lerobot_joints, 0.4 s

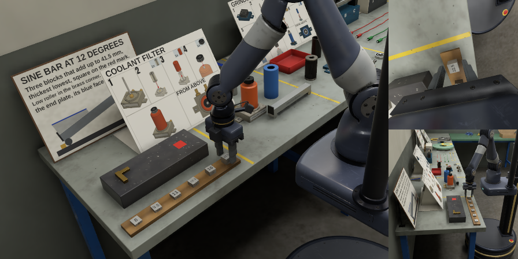R joints -42 37 105 0 39 -49, 343 254 38, 0 0 -100, -100 -2 0, 44. Torso joints 527. Base. Camera -366 861 787, 67 -48 -57, -64 -76 -12
{"j1.pos": -41.8, "j2.pos": 36.5, "j3.pos": 104.7, "j4.pos": 0.0, "j5.pos": 38.7, "j6.pos": -49.1, "grip.pos": 40, "t1.pos": 526.6, "forward.pos": 0.0, "left.pos": 0.0, "turn_left.pos": 0.0}

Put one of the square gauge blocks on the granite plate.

{"j1.pos": -41.9, "j2.pos": 37.5, "j3.pos": 104.8, "j4.pos": 0.0, "j5.pos": 37.8, "j6.pos": -49.0, "grip.pos": 11, "t1.pos": 526.6, "forward.pos": 0.1, "left.pos": -0.1, "turn_left.pos": 0.0}
